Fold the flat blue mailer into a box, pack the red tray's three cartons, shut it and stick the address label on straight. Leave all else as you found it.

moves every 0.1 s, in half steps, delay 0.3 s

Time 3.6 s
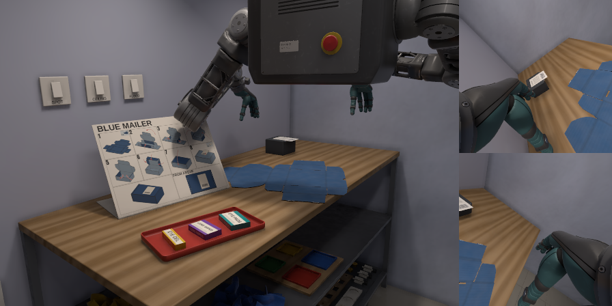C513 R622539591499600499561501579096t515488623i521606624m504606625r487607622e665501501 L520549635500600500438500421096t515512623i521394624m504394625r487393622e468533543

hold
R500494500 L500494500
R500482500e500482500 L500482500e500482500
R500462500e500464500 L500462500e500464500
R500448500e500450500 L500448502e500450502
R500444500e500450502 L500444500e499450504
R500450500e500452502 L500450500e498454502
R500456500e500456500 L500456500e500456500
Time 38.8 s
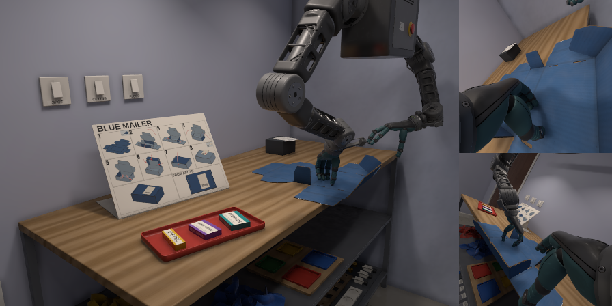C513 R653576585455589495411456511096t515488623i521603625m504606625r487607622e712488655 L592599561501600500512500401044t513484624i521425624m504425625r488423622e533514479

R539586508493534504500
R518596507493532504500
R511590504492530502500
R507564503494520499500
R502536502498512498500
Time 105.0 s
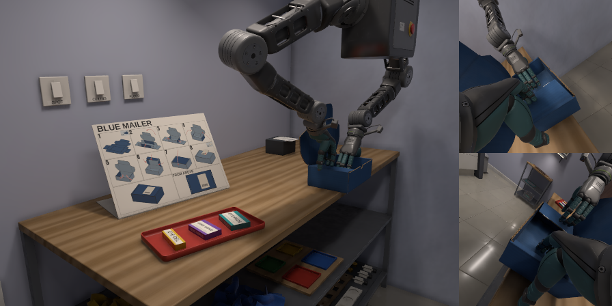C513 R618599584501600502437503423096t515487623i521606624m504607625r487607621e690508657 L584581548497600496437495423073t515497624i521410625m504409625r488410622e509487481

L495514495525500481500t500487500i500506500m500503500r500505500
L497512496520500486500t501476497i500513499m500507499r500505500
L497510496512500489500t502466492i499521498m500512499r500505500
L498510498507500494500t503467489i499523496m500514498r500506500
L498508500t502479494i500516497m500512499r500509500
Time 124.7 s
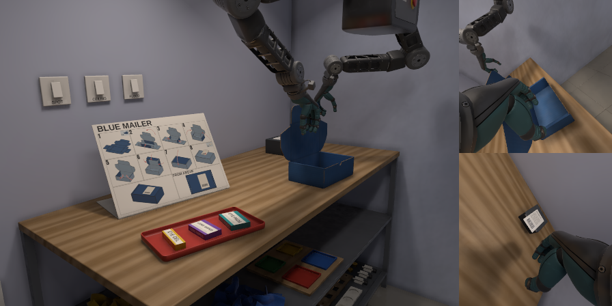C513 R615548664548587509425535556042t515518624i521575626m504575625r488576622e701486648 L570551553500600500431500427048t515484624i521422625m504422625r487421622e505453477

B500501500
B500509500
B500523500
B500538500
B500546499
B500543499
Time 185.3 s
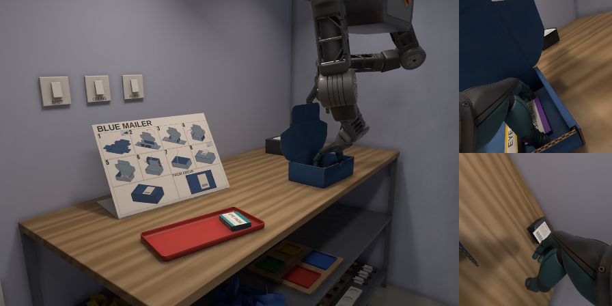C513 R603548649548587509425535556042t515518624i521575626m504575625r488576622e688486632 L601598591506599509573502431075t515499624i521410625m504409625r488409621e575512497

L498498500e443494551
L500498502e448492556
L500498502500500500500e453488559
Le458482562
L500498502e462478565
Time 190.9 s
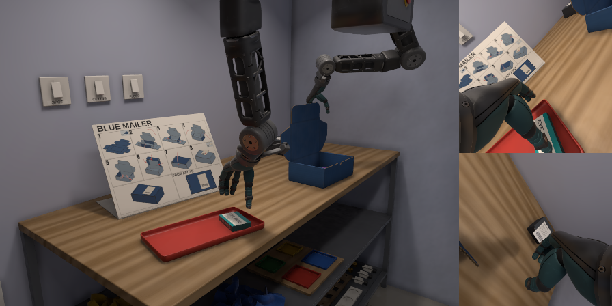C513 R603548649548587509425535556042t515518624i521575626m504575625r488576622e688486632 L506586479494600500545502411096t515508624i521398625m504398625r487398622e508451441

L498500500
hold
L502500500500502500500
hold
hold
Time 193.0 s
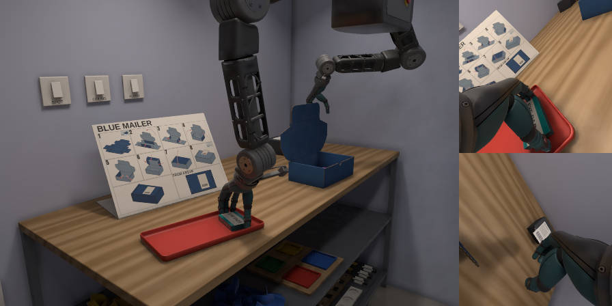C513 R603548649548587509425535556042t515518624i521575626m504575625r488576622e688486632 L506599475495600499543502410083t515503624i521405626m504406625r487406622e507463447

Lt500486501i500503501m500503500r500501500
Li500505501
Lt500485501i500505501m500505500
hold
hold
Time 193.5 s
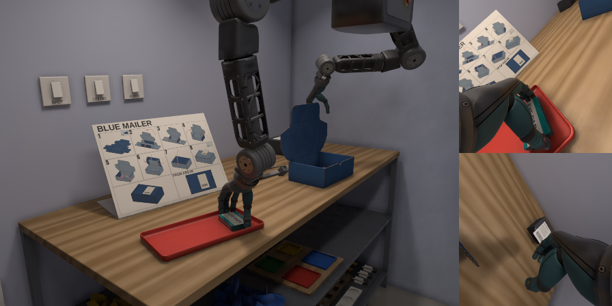C513 R603548649548587509425535556042t515518624i521575626m504575625r488576622e688486632 L506599476495600499543502410081t515502624i521406626m504406625r487406622e507463447

L500470502
L501440504
L506424507
L516432517500498502500
L535448542502494500500
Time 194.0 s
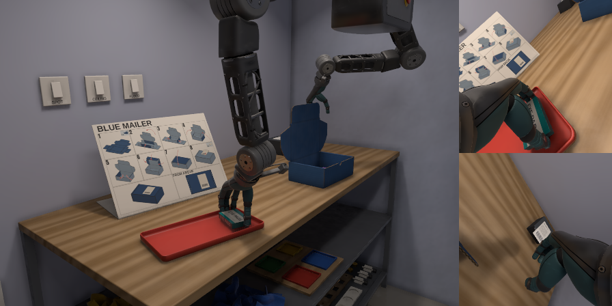C513 R603548649548587509425535556042t515518624i521575626m504575625r488576622e688486632 L506596476495600500543502410080t515501624i521406626m504407625r487406622e507461446

L551464561502490500500
L564476574500488500500
L570482581500486500500
L573486585500486500500
L571486585500486500500e488546529
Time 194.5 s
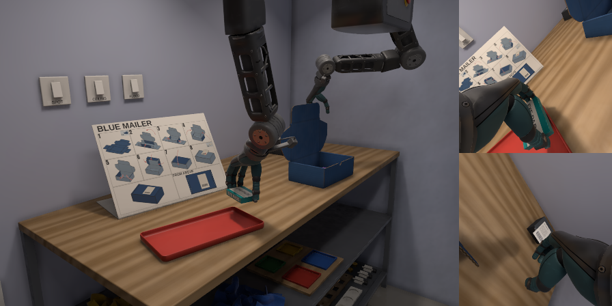C513 R603548649548587509425535556042t515518624i521575626m504575625r488576622e688486632 L514582485494600500548503412080t515501624i521406626m504406625r487406622e509449439

L573486585500488500500e487554537
L571484585502488500500
L573486585502486500500
L572486583500486500500
L573486585500486500500e508578558
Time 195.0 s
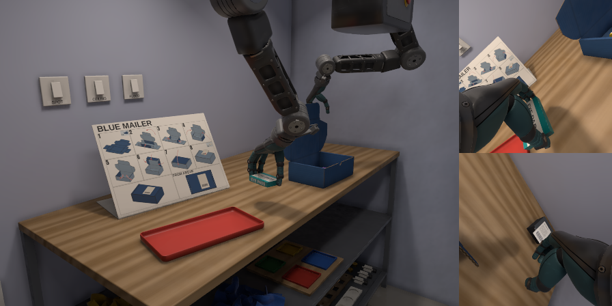C513 R603548649548587509425535556042t515518624i521575626m504575625r488576622e688486632 L531578506494600499558503418080t515501624i521406626m504406625r487406622e507459445

L573484585500486500500e513580563
L571486585500488500500e520582567
L571488585500488500500e529582570
L569490588500490500500e536580574
L569494588500492500500e545576577
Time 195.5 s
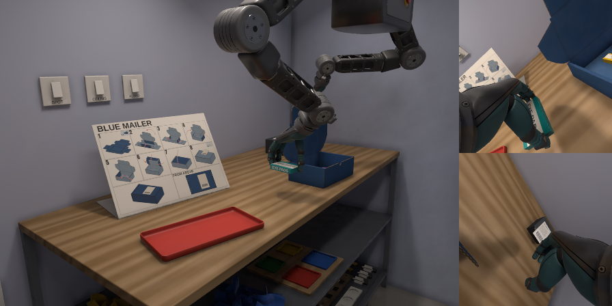C513 R603548649548587509425535556042t515518624i521575626m504575625r488576622e688486632 L550574527494600499567503426080t515501624i521406626m504406625r487406622e508477457

L569500588500494500500e549570578
L569504588e553562579
L566508591e557554580
L565510589e559546578
L562510583e559538576
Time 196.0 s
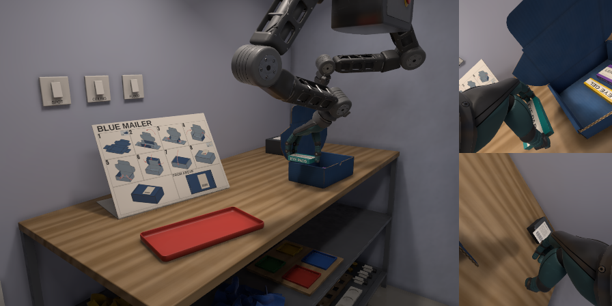C513 R603548649548587509425535556042t515518624i521575626m504575625r488576622e688486632 L567572548495600498573502431080t515501624i521406626m504406625r487406622e517496476

L554508575e553530567
L537506551e538518545
L520502527
L506500507
L500500502
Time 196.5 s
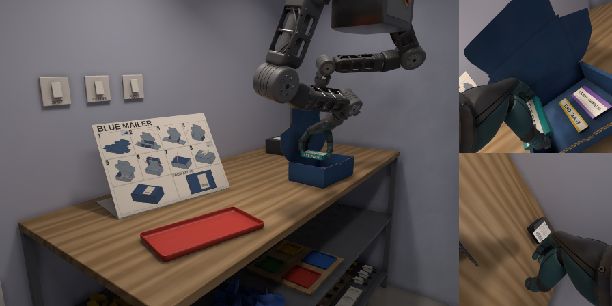C513 R603548649548587510425535556042t515518624i521575626m504575625r488576622e688486632 L582575569494600498572503431080t515501624i521406626m504406625r487406622e532507495

hold
hold
L496524503
L495550507
L495568505
L498572502e515506513
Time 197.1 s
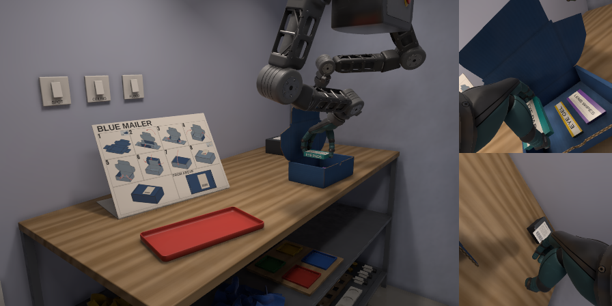C513 R603548649548587509425535556042t515518624i521575626m504575625r488576622e688486632 L584575571494600498572503431080t515501624i521406626m504406625r487406622e535508498

L500568500
L498560502t499487501i499505500r501502500
L500548500
L500538498
L500520500
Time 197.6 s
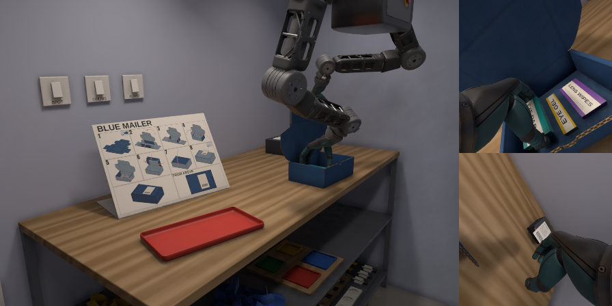C513 R603548649548587509425535556042t515518624i521575626m504575625r488576622e688486632 L583592572494600498572503431080t515501624i521406626m504406625r487406622e538510500

hold
L500500500
hold
hold
hold
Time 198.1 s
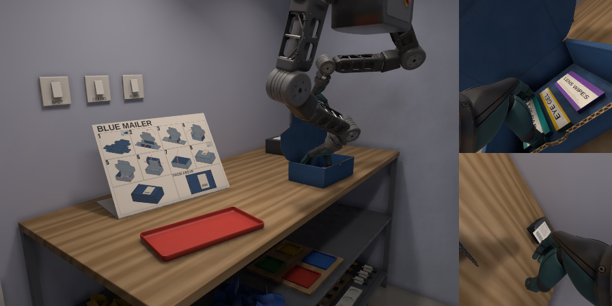C513 R603548649548587509425535556042t515518624i521575626m504575625r488576622e688486632 L583598572494600498572503431080t515501624i521406625m504406625r488406622e542511501

Lt500490501i500504501m501504500r500502500
Lt500497500i500501500m500501500r500501500
Lt500501500i500499500m500499500r500499500
Lt500503500i500497500m500497500r500496500
Lt500504500i500495500m500495500r500495500
Lt500505500i500494500m500494500r500494500
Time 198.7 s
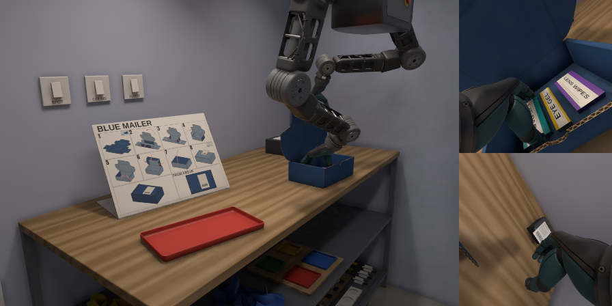C513 R603548649548587509425535556042t515518624i521575626m504575625r488576622e688486632 L583598572494600498572503431082t515502624i521406626m504406625r488406622e541511501

Lt500503500i500497500
Li500499500
L500494500r500499500
L500464500
L500430500e472492492
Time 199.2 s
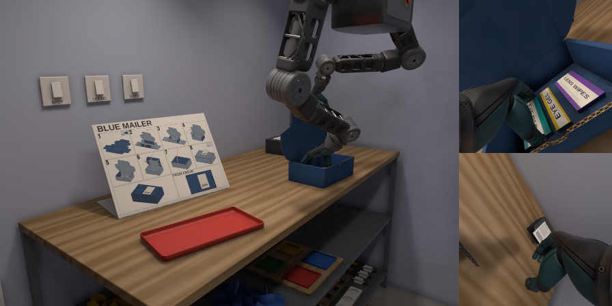C513 R603548649548587509425535556042t515518624i521575626m504575625r488576622e688486632 L583598572494600498572503431094t515508624i521399626m504399625r488399622e541511501

L504408499e467490490
L505406495500502500500t500493500i500506500m500506500r500505500e471490488
L503420483498510500500t500487500i500512500m500512500r500511500e467488480
L494440473496520501500t500487500m500512500r500511500e456482476
L484458464494530499500t500488500i500510500m500512500r500511500e444476475
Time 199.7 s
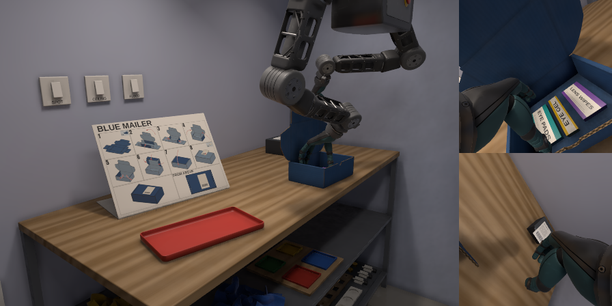C513 R603548649548587509425535556042t515518624i521575626m504575625r488576622e688486632 L583584572495600498572503431093t515507624i521399626m504399625r488399622e537509500

L480470461494536499500t500487500i500511500m500512500r500511500e437468472
L476476462492538500500t500489500i500511500m500512500r500512500e435464471
L474476463492538500500t500496500i500505500m500505500r500505500e437460472
L474476463494538499500t500498500i500505500m500504500r500505500e437456472
L476478462494540499500t501500500i500502500m500501500
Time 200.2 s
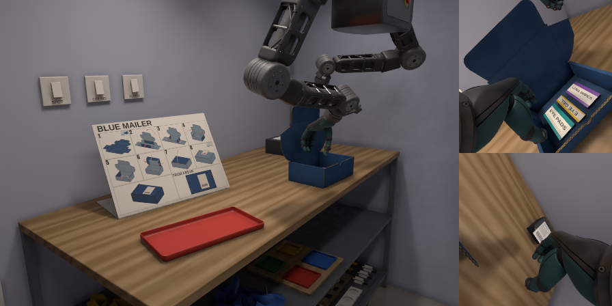C513 R603548649548587509425535556042t515518624i521575626m504575625r488576622e688486632 L581571564494600496555500417054t515487624i521418626m504419625r488417622e525504494

L476478462494540499500t501495499i500504499m500503499
L476476462492538500500t500499500m500501500
L473476461492538500500t500495500i500504500m500502500
L473478461492538500500t499500500i500499500m500499500e450440476
L474478463494538499500
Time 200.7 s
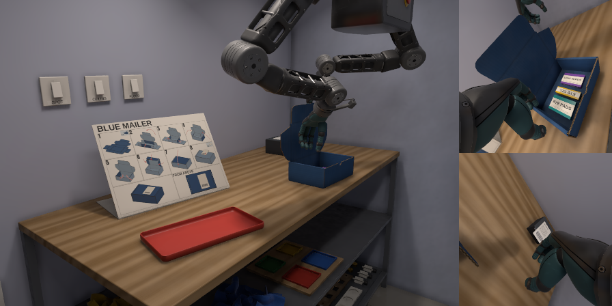C513 R603548649548587509425535556042t515518624i521575626m504575625r488576622e688486632 L574565554492599493524495403042t515482624i521425625m504425625r488424622e510493487

L476478462494538499500t500502500i500498500m500499500
L475476460492538500500e469440459
L476478464492536500500e478446453
L485486477496524499500
L494494491
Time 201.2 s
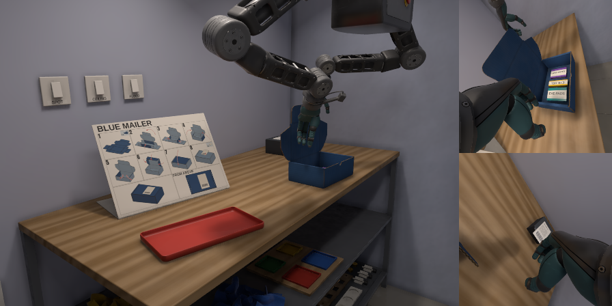C513 R603548649548587509425535556042t515518624i521575626m504575625r488576622e688486632 L568560545489599490491489401042t515481624i521425625m504424625r488424622e499479479

hold
hold
hold
B500495500
B500483500
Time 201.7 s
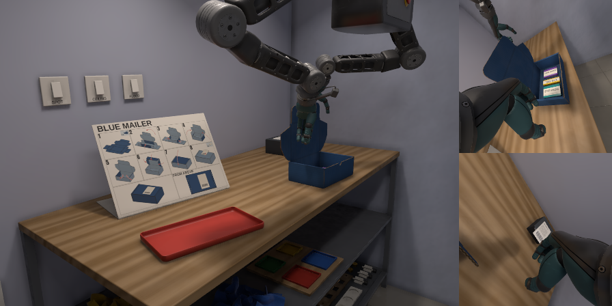C513 R603548649548587509425535556042t515518624i521575626m504575625r488576622e688486632 L565557541488599489477487403042t515482624i521425625m504424625r488424622e496471473

B500467501
B500457501
B500458501
B500469501
hold
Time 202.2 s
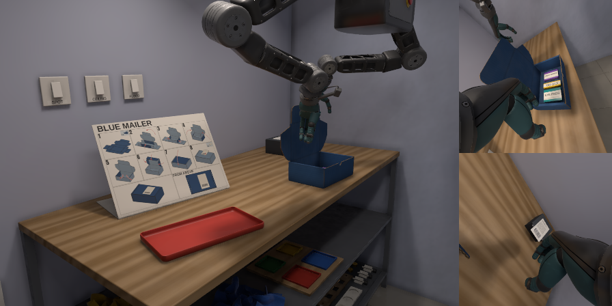C513 R608548655548587509425535556042t515518624i521575626m504575625r488576622e692486637 L570557547488599489478487403042t515482624i521425625m504424625r488424622e500471477

hold
hold
hold
hold
hold
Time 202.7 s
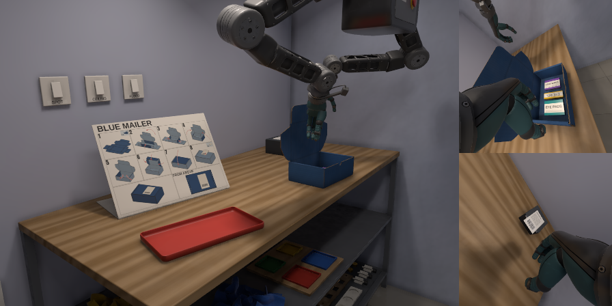C513 R614548663548587509425535556042t515518624i521575626m504575625r488576622e700486647 L577557555488599489478486403042t515482624i521425625m504424625r488424622e508471487

hold
hold
hold
hold
L503500504
L509498506502502500500e506508499
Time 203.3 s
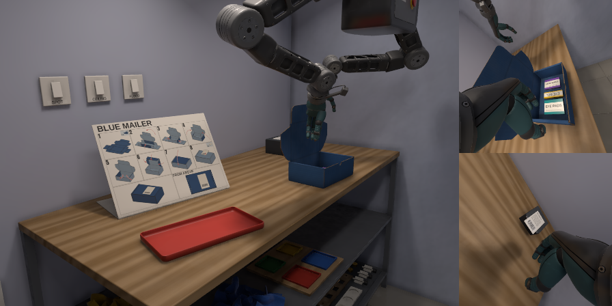C513 R614548663548587510425535556042t515518624i521575626m504575625r488576622e699486647 L577557555488599489478487403042t515482624i521425625m504424625r488424622e508471487

L515496511502504498500e509514496
L521494512504504497500e513518493
L524492517504504497500e514522491
L529490521505506495500e523526491
L530488526505506495500e526530488
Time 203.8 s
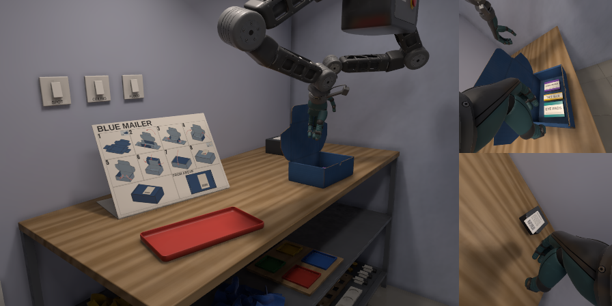C513 R614548663548587510425535556042t515518624i521575626m504575625r488576622e699486647 L579557556489599490476487404042t515482624i521425625m504424625r488424622e509473487

L532486528507506494500e530532488
L533484530507504494500e536534484
L530484528507504494500e541536481
L528484529507504494500e545536478
L525484530507504496500e550536475
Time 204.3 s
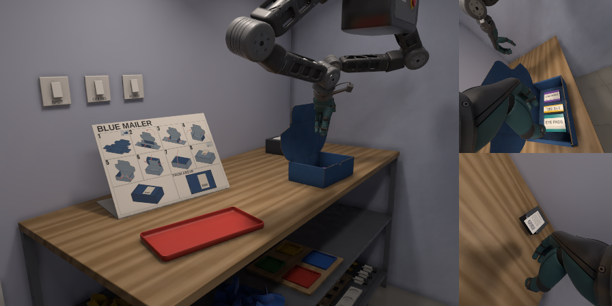C513 R614548663548587510425535556042t515518624i521575626m504575625r488576622e699486647 L586553562493600495472493404042t515482624i521425625m504424625r488424622e514479484

L520484528507502496500e555534472
L514486526505500497500e559530467
L508486521505500497500e560526465
L502490518506498499500e564522462
L494494511e565518460
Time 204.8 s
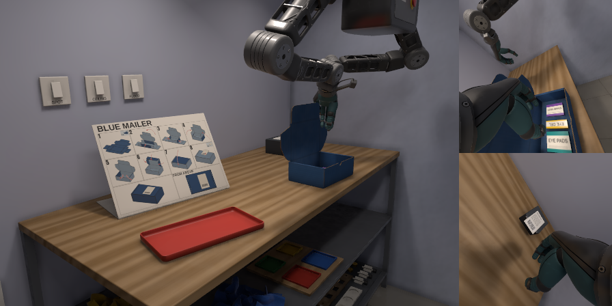C513 R614548663548587510425535556042t515518624i521575626m504575625r488576622e699486647 L592549570497600501469500405042t515482624i521425625m504424625r488424622e525488479

L489498504500496502500e567512459
L484502499e569508459
L480508492498494502500e567502459
L474512485496494503500e565496458
L473514477495494505500e563492460
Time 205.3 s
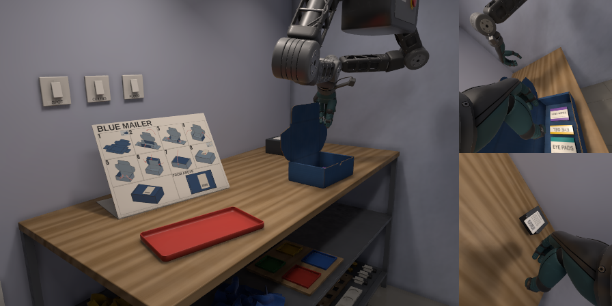C513 R614548663548587510425535556042t515518624i521575626m504575625r488576622e700486647 L591547573497600503471502404042t515482624i521425625m504424625r488424622e541493470

L472518471493496506500e559488461
L472520465493496506500e556484464
L472518463491496506500e552482467
L476518462491498506500e547482472
L478518464491498504500e542482475
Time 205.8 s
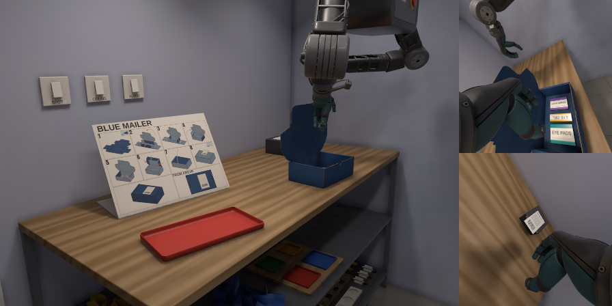C513 R614548663548587509425535556042t515518624i521575626m504575625r488576622e700486647 L585551568494600499475498403042t515482624i521425625m504424625r488424622e557492460

L480516463493498504500e536482476
L483514467493498504500e530482479
L488510472495500503500e523486485
L490508480495500503500e518490490
L493506485e513494493
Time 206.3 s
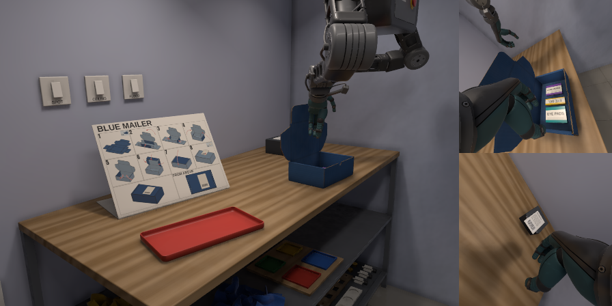C513 R614548663548587510425535556042t515518624i521575626m504575625r488576622e700486647 L579555559490599492478490403042t515482624i521425625m504424625r488424622e568488453

L496502493e507496496
Le502498500
hold
hold
hold
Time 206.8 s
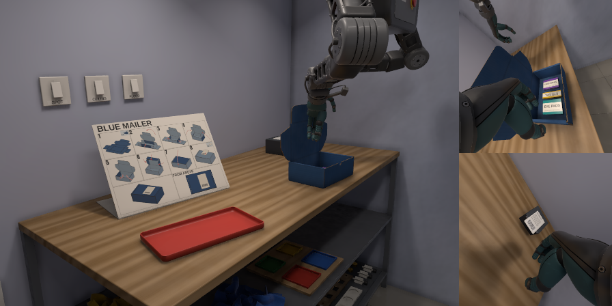C513 R614548663548587510425535556042t515518624i521575626m504575625r488576622e700486647 L577557555489599489478487403042t515482624i521425625m504424625r488424622e572485450

hold
hold
L500500498
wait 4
Re500514480
Re501530455
R500500498e499538437
Re494538434
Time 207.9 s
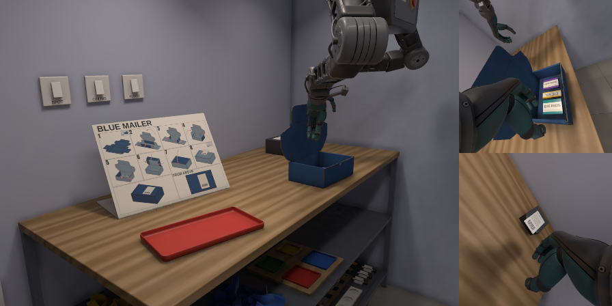C513 R614548663548587510425535556042t515518624i521575626m504575625r488576622e699486647 L577557555489599489478487403042t515482624i521425625m504424625r488424622e572485450

Re492536432 L498500500
Re489532435
hold
hold
hold
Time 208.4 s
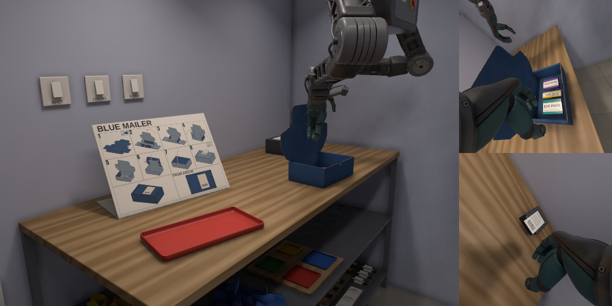C513 R614548663548587509425535556042t515518624i521575626m504575625r488576622e699494633 L577557555489599489478487403042t515482624i521425625m504424625r488424622e572485450

hold
hold
R503498485495486505500 L492494502504514499500t500503500i500497500m500498500r500498500
R506496472488472509500 L482486504509528496500
R511496463484464511500 L475482505513538495500
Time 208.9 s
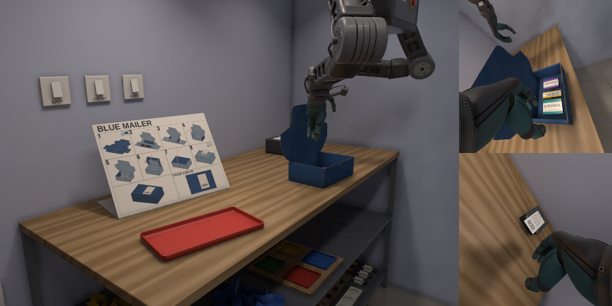C513 R614548663548587509425535556042t515518624i521575626m504575625r488576622e698496628 L576557555489599489478487403042t515482624i521425625m504424625r488424622e572485450

R509496465484462511500e546458507 L475482505513540493500
R511496465486462511500 L477484507513540493500
R511496465486464511500 L477484507513538493500
R511496465484464511500 L477484505513538493500
R511496465484464510500 L477482505513538493500
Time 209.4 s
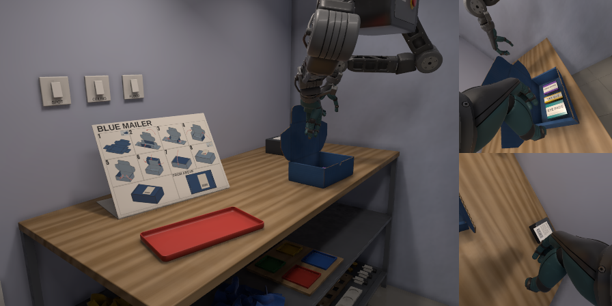C513 R615547657540591511412534535042t515518624i521575626m504575625r488576622e706489629 L573554556490599499456495410047t515484624i521422625m504422625r488422622e555481450

R509496465484464510500 L477482505513538493500
R509496465484464511500 L477482507515538493500
R512496467484464511500 L477484507513538493500
R512496467484464511500 L477484507513538493500
R512496467484464511500 L477484507513540493500
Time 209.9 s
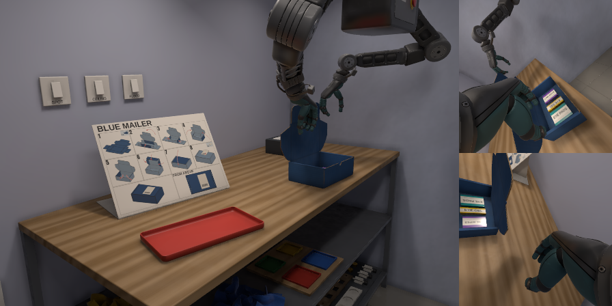C513 R617546648527596510404527501042t515518624i521575626m504575625r488576622e715477635 L567550558497599513429507430047t515484624i521422625m504422625r488422622e535473453

R511498465484464511500 L477484507513540493500
R512498467486464509500 L477482507513538493500
R510498467486464509500 L477482507513538495500
R510496467484464511500e490466539 L477484507513538495500
R510496467484464511500 L477486507513536495500
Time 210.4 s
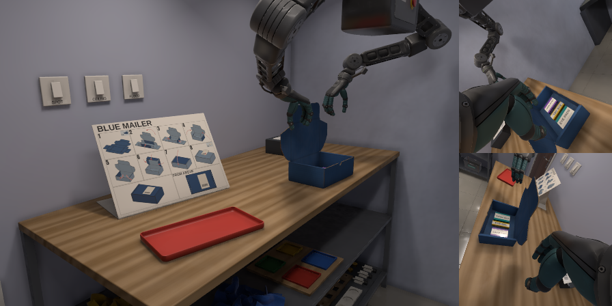C513 R619545639515599503407515468042t515518624i521575626m504575625r488576622e718464644 L562546559509597523411518458047t515484624i521422625m504422625r488422622e528472458

R510496467484464511500 L485490505509524496500
R510498467484462510500
R510498467486462511500
R508496470486464511500 L502502500498500500500
R502496469486464513500
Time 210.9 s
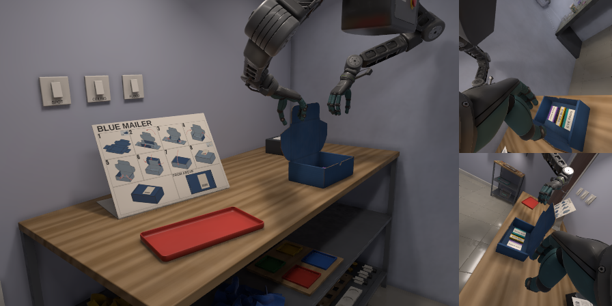C513 R621544631506600494420501439042t515518624i521575626m504575625r488576622e715456654 L557542561520593530404525489047t515484624i521422625m504422625r488422622e526476463

R498498472489464515500t500497500i500503500m500503500r500503500 L500500500
R491498475493466518500
R487498476496468519500t500498500m500502500r500502500
R479498480498468521500
R474500481499468523500
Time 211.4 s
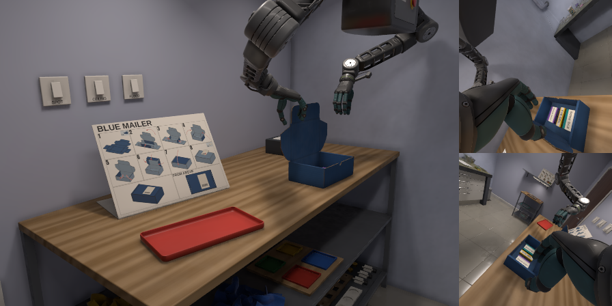C513 R622544623499599483444485418043t515518624i521576626m504576625r488577622e711458658 L557542561521593529404525489047t515484624i521422625m504422625r488422622e525476464

R466500485501470526500
R464500485502472528500
R465500487503474526500
R467500490503476524500
R476500495504482518500
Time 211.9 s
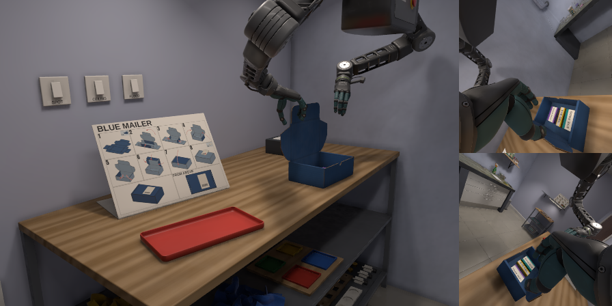C513 R616543617485597479473476407047t515516624i521578626m504578625r488578622e708468656 L557542561521593529404525489047t515484624i521422625m504422625r488422622e525476464

R489500496
R498500498500498502500
hold
hold
R500500500500500500500
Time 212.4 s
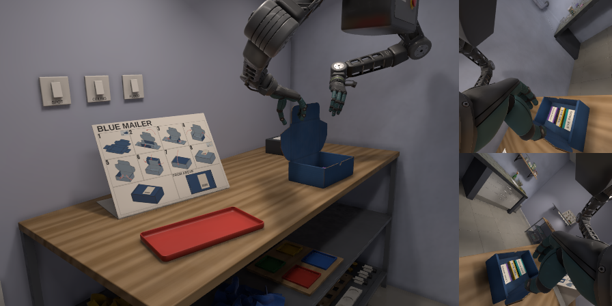C513 R609543615472593478493475403047t515516624i521578626m504578625r488578622e704475654 L557542561521593529404525489047t515484624i521422625m504422625r488422622e525476464

hold
R486504503500494502500t500499500r500501500 L496506509502506500500m500499500r500499500
R461512508501482506500 L487514525506514501500
R445524511500476508500t500500501r499500500 L481524537508520500500
R447532511500478508500t500501500r500499500 L483532534506518501500
R466544505501486504500t500501500 L492544522504512501500
R484554499 L499554513502502502500
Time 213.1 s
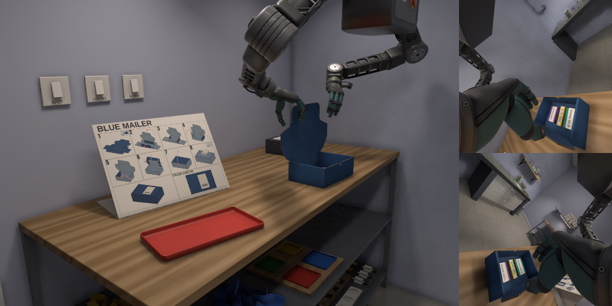C513 R604545616471593476501475403048t515515624i521578626m504578625r488579622e701479654 L555544564522593531403525496048t515484624i521422625m504422625r488421622e525479466

R495554497500504500500i500499500m500499500 L501554504500494500500t500497500i500501500m500501500r500501500
R501544496500514500500 L504546499500488500500t500492500i500504500m500502500
R505530493500524500500t500503500i500498500r500498500 L508530498500482500500t500497500i500502500m500501500r500503500
R506514489500532500500t500509499i500495499m500498499 L509514496500472500500t501491499i500506500m500504500
R507504486500538502500t500503500i500498500m500499500 L511504494500464500500t500503500i500500501m500502500
